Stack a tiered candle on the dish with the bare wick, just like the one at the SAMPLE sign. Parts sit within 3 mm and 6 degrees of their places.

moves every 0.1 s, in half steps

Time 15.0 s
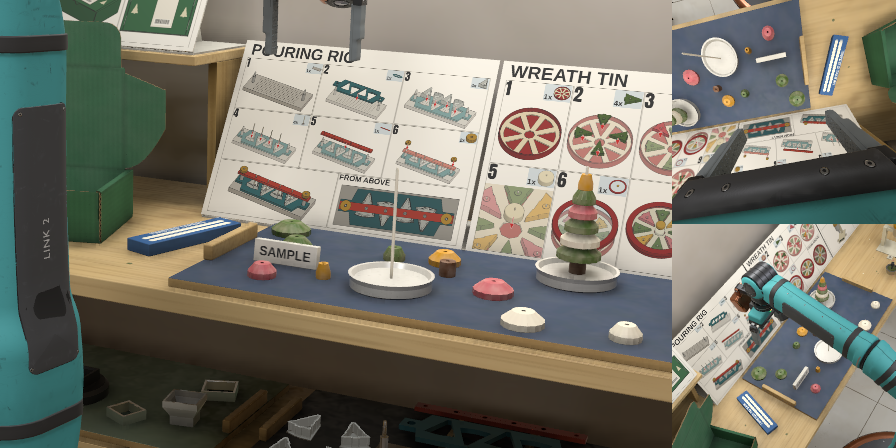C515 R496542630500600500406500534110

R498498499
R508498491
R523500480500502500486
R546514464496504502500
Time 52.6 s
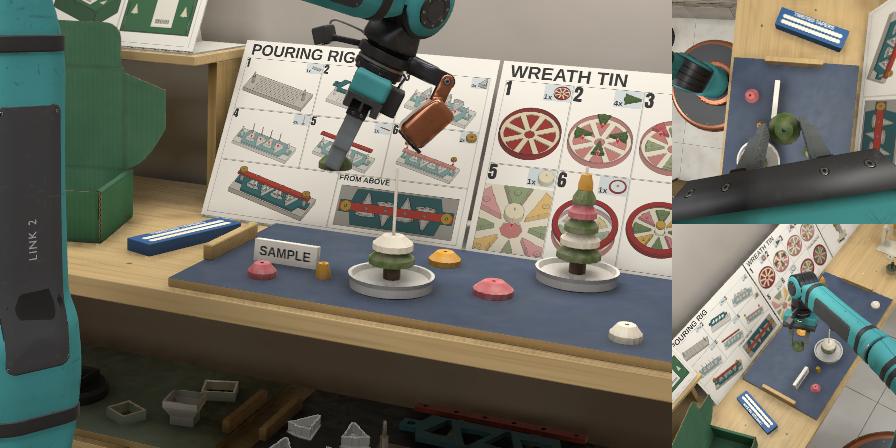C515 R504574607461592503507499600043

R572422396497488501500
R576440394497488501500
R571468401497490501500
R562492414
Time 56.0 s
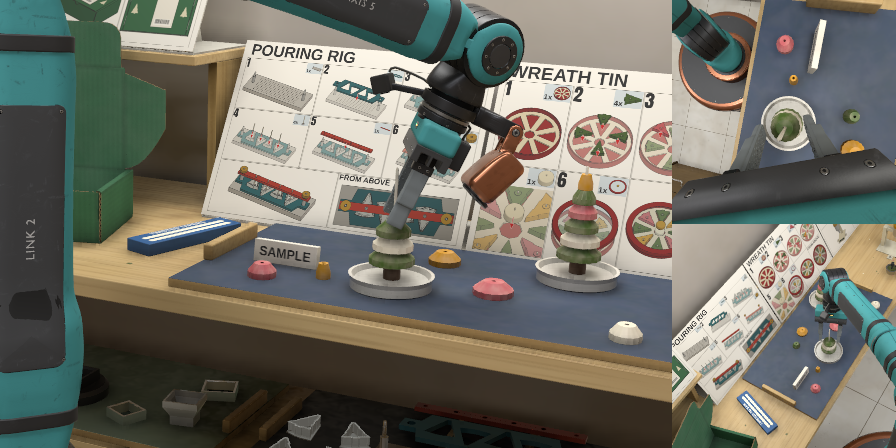C515 R522584582461592500499500600053

R490412501
R477424502500498500500
R450450507500492500500
R421474510500486500500
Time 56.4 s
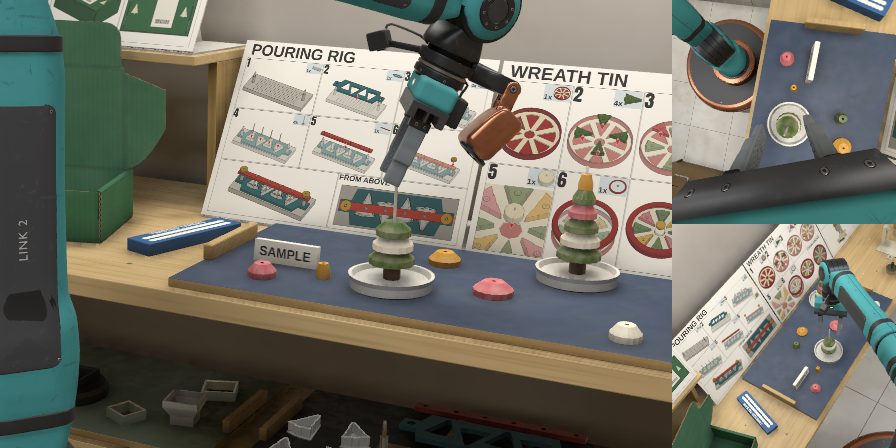C515 R520572583461592499498500600053

R396504515500478500500
R382530517500474500500
R380554518500470500500
R382570517500470500500
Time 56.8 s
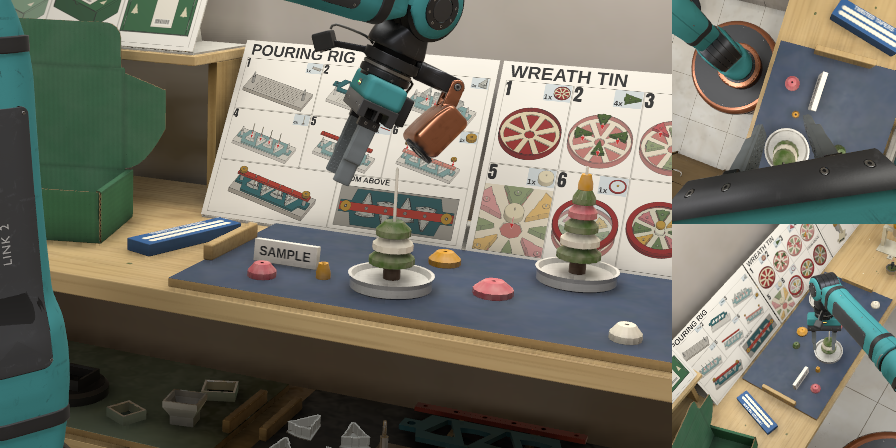C515 R502575586462592494485500599053

R393582515502470501500
R406588511502472501500
R424586509502478501500
R442576507500484500500
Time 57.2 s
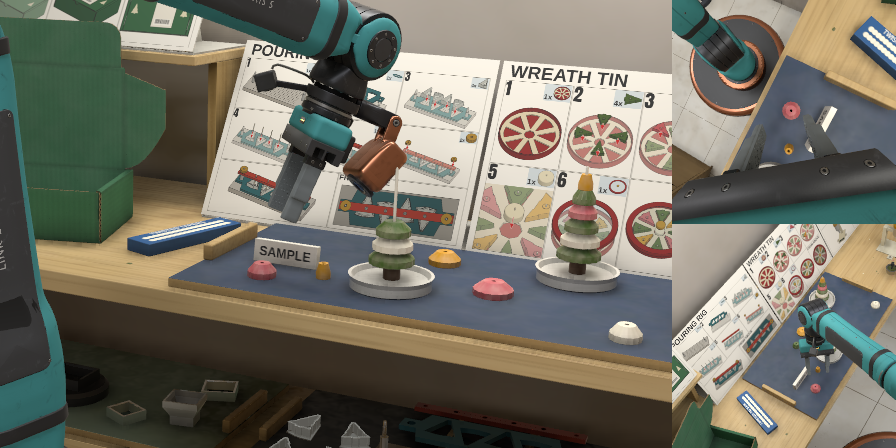C515 R487589588463592488469500595053

R461558505
R474542502
hold
R494510498
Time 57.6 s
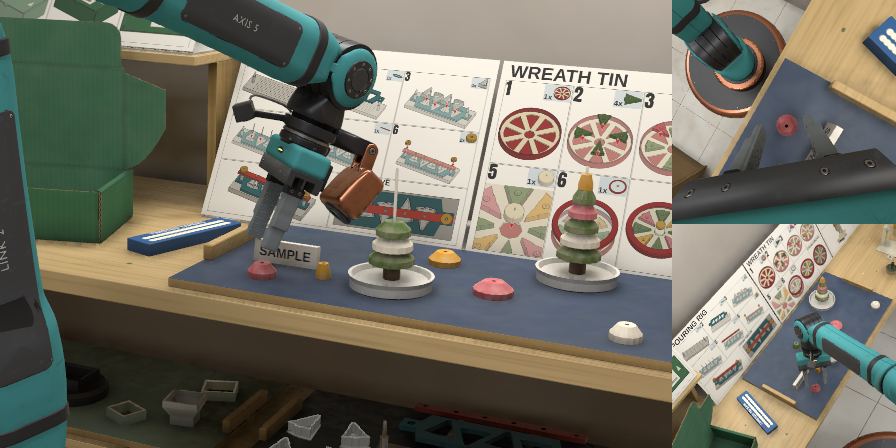C515 R482597589464592486465501594053

hold
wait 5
R501498498
hold
hold
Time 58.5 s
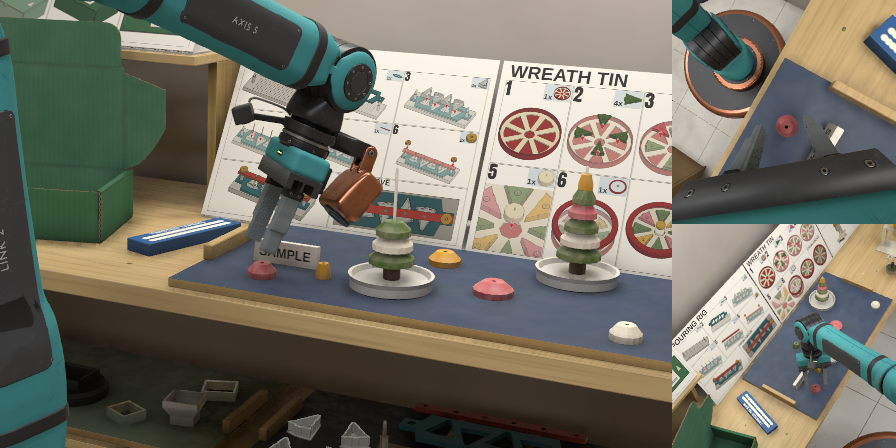C515 R482597589464592486466500594053

hold
R500514500
R500530500
R500540500
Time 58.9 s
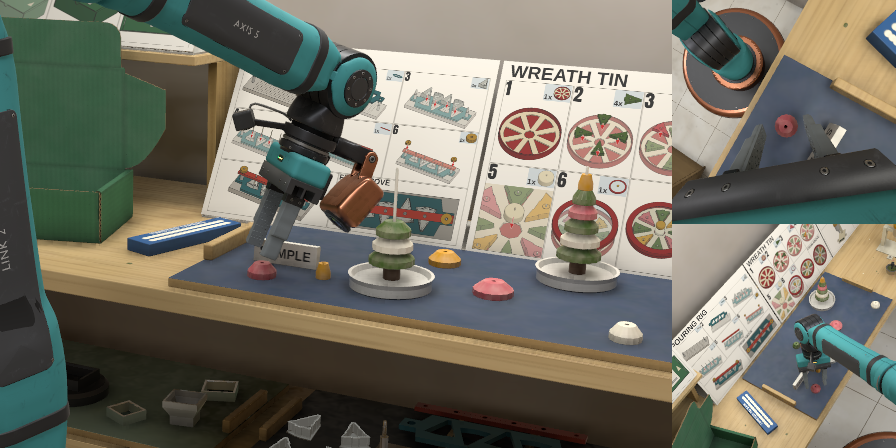C515 R482600589464592486466500594053

R498540499
R498532499
R498524499
R498514499
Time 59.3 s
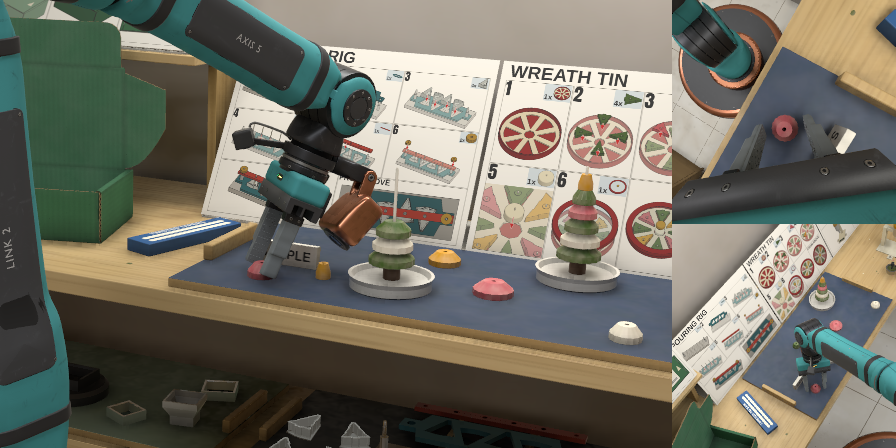C515 R482606589464592486466500594053

hold
hold
R498498499502500501478
hold
